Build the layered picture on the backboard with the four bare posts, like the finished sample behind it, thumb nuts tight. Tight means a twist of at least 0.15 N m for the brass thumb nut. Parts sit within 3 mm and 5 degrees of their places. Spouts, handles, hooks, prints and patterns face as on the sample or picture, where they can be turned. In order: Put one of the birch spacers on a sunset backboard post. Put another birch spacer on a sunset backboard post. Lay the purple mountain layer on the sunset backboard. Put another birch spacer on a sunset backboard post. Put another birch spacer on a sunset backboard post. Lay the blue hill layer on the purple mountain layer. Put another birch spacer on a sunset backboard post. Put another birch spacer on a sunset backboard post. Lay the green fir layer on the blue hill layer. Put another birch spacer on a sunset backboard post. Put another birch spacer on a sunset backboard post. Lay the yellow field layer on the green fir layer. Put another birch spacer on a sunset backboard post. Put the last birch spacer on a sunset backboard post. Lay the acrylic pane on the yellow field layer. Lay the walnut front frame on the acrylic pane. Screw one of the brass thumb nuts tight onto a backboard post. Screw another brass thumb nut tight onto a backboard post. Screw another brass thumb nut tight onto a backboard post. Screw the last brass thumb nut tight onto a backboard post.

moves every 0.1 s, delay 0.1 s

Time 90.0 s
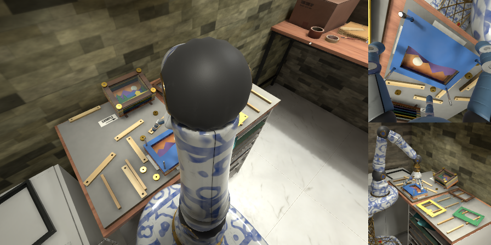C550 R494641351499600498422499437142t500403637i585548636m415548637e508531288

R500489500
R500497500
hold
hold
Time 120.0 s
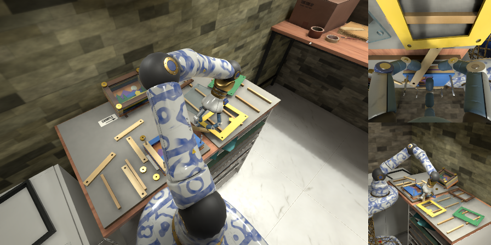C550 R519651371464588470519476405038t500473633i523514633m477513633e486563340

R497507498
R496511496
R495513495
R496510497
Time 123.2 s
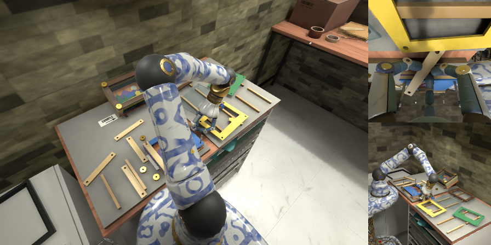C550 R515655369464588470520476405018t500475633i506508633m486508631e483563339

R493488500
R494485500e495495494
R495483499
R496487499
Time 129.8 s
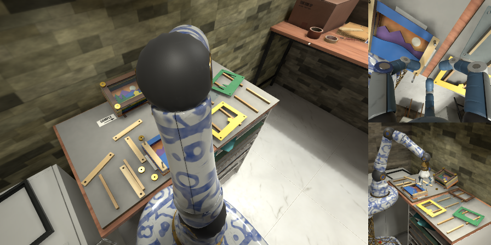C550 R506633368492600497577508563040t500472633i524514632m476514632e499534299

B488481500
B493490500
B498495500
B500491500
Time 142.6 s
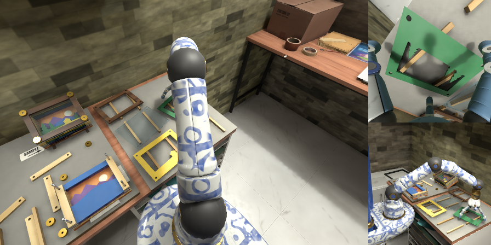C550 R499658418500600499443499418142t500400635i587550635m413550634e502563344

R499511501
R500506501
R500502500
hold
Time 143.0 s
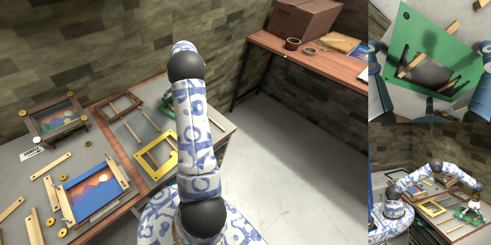C550 R499661419500600499443499418142t500400635i587550635m413550634e502564345

hold
Rt500504503i498499501
Rt500510507i493496505
Rt500513509i490494508
Ri490494508
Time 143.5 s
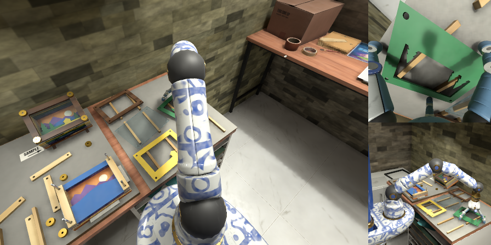C550 R499661419500600499443499418142t500406639i584548637m413550634e502564345

Rt500503502i497498503
Rt500497497i496498503
Rt500500499m504498502
Rt500504501i493496503m507496505
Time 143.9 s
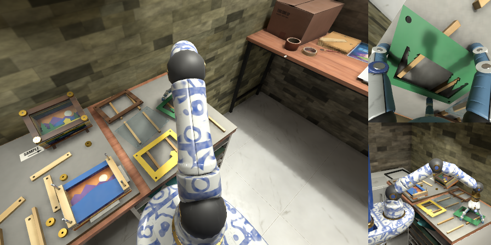C550 R499661419500600499443499418142t500410642i578545642m413550634e502564345

Rt500505503m507496505
Rt500505502i493496503m508496505
Rt500504502i493497503m509496505
R500499500
R500496500i492497503m509496505
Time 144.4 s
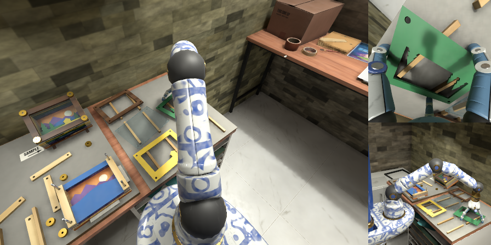C550 R499661419500600499443499418142t500414643i575543643m414548635e502564345

R500491500
R500486500
R500487500
R500490500
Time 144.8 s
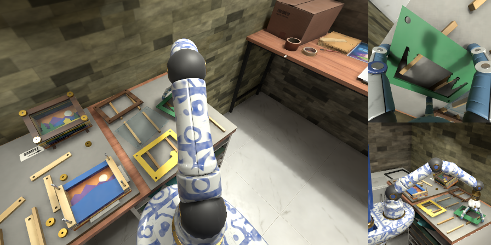C550 R499657419500600499443500418142t500414644i575543643m415548636e502562344

R500494500
hold
hold
hold
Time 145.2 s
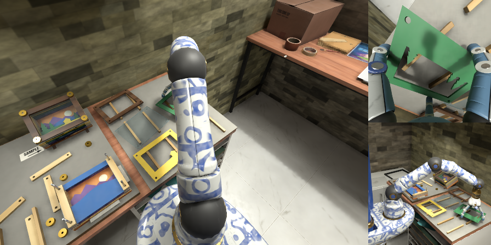C550 R499655419500600499443499418142t500414644i575543643m415548636e502562343

R500496500
R499491499t500503501
R499486497
R499484497
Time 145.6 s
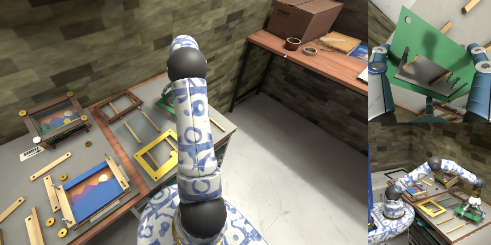C550 R499651418500600499443500418142t500414643i575543643m415548636e502560342

R499486497
R499490498
R499495499
Ri492497503
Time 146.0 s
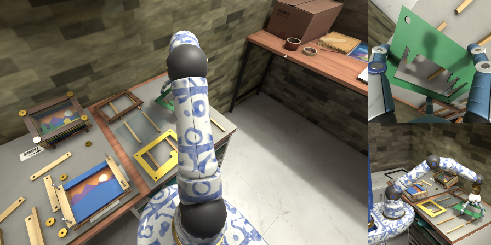C550 R498647417500600499443500418142t500414643i575543643m415548636e502558340

hold
Rm508497504
R500499499
R496498494
R489497488500501500500i491497504
R480494479500502500500
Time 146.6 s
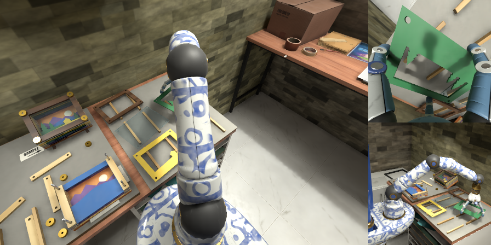C550 R497647415500600499443499418142t500414643i575543643m415548636e501556338

R473493471500503500500e486481477
R468491465500503500500
R466491463499503500500
R466491462499504500500
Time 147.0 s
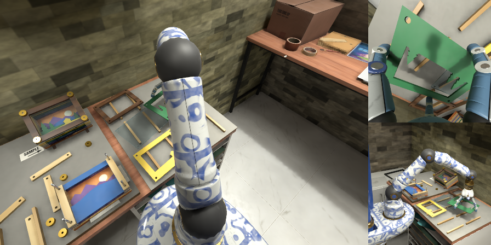C550 R484643402500600500440500420142t500414643i575543644m415548636e496547327

R466492463500504500500
R466492462500503500500t500502501
R468492462499503500500
R468492461499503501500
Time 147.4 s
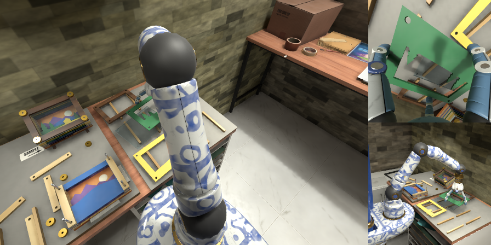C550 R469640385500600501435501424142t500413643i575543644m415548636e493541314

R468492460499503501500
R469492460499503500500
R471493460499502500500
R471493458499502500500
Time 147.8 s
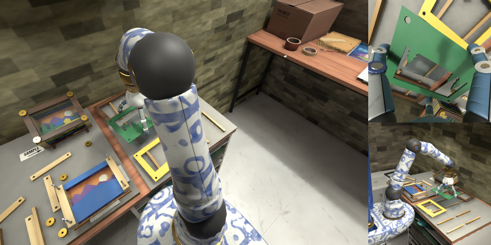C550 R455637368500600501432501427142t500413643i575543644m415548636e493536304

R472493458499503501500
R474495457499503501500
R476498456499502500500
R477499454500502500500
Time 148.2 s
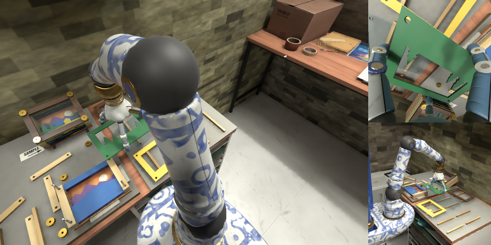C550 R443634349500600500429500430142t500413643i575543644m415548636e494534295

R478499454500503500500
R481499453499503501500
R483500453499503501500
R485502452499503500500
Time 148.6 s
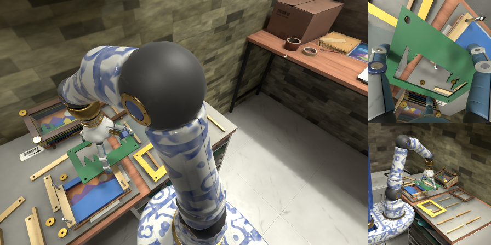C550 R434634328499600501425500433142t500413643i575543644m415548636e495532288

R487504454499502500500
R491507462499502500500
R494508472
R497506484
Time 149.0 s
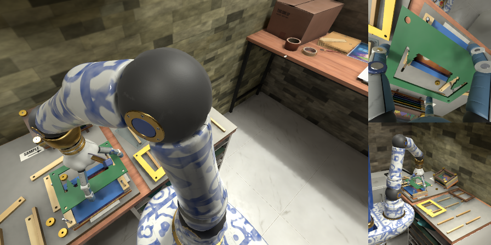C550 R429637310500600501423500436142t500413643i575543644m415548636e495532285

R499504494
hold
hold
hold
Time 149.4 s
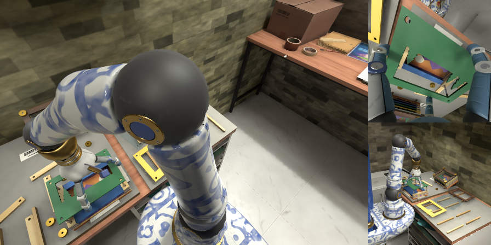C550 R429638307500600500423500436142t500413643i575543644m415548636e495532285

R499500500
R499500500500500501500
R499502500
R500503501
R500506501499500500500
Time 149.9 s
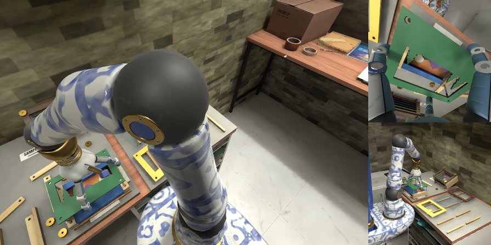C550 R428639307499600500423499436142t500413643i575543644m415548636e494532285

R500509500
R500515500
R500519500
R500520500t499502501i490497504
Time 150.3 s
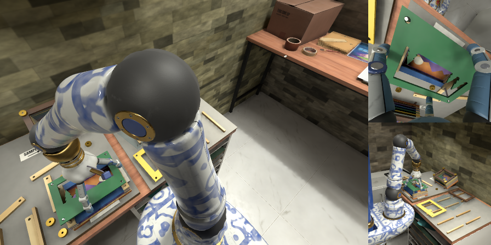C550 R428644307499600500423499436142t500413643i575543644m415548636e491533287

R500518500t499502501
R500511500t499503501
R500505500t499503501i491497503
Rt499503501
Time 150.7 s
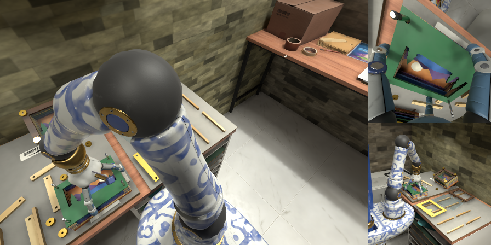C550 R428651307499600500423499436142t500413643i575543644m415548636e488534289

R500501500t499502501
Rt499502501m508498505
Rt499502501i491497504
Rt499502501i493498503m506498504
R500500500t500501500i498499501m502499501
Rt500499500i500500499m500500499
R500499500t500498499i501501499m499501499
R500498500t500498499i502501499m498501499
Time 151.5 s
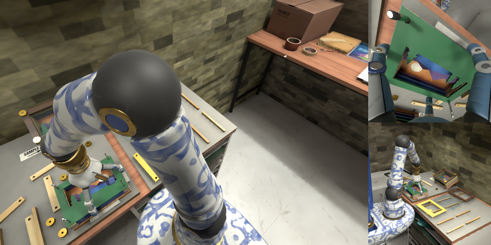C550 R428651307498600500423499436142t500412643i576543643m414548635e488534289

R500495500t500497498i502501498m497502498
R500491500t500496497i504502497m496502498
R500483500t500493495i506504495m498502499
R500475500t500493496i507504496m500501500
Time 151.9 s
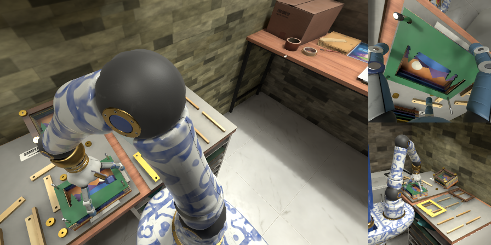C550 R428647307498600500423499436142t500407639i579545640m410550633e490533288

R500476500t500495497i505504496m503500501
R500482500m504499502
R500491501t500499499m504499502
Rm502499502
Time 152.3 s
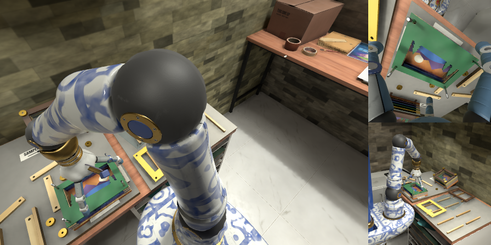C550 R428639307498600500423499436142t500402636i584549636m414550635e494532285

R500500500i501500500
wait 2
Rt500502502i498499502m502499502
Rt500507505i493497505m507496505
Rt500512508i489494508m511493508
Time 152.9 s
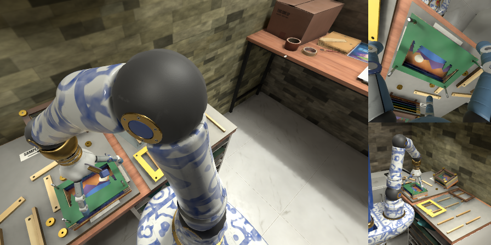C550 R428639307499600500423499436142t500404638i583548638m416548638e494532285

Rt500513509i488493509m512493509
Rt500510506
hold
hold
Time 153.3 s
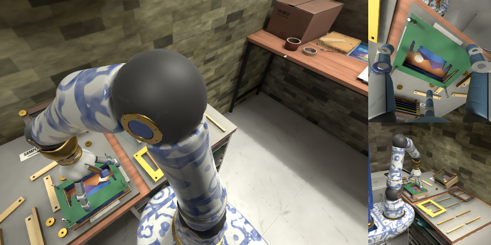C550 R428639307499600500423499436142t500418647i572542646m427542646e494532285

hold
R498497499500502500500t500503500i497498500m503498500
R494495498500503500500t500508500i492496500m508496500
R488491497500505500500t500511500i490494500m510494500
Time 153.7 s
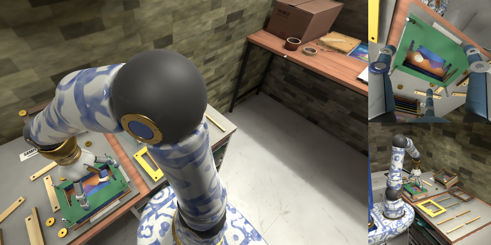C550 R427638306499600500422499438141t500422647i568539647m432539647e494532285

R484488496500507500500t500510500i490494500m510495500
R482487495500508500500t500508500i491494500m509495500
R481488494500509500500t500506500i490494500m509495500
R480492494500509500500t500505500i490495500m509494500
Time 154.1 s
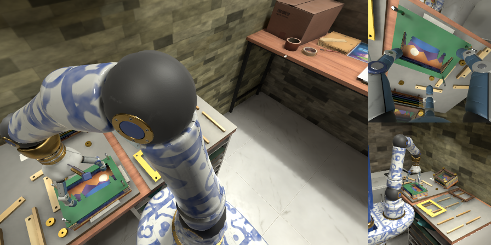C550 R419632304499600500414499448114t500434647i556532647m444533647e490533286

R480496494500509500500t500505500i490495500m509494500
R481501494500509500500t500507500i490495500m510494500
R481504494500509500500t500508500i490494500m510495500
R480504494500509500500t500508499i490494498m510495499
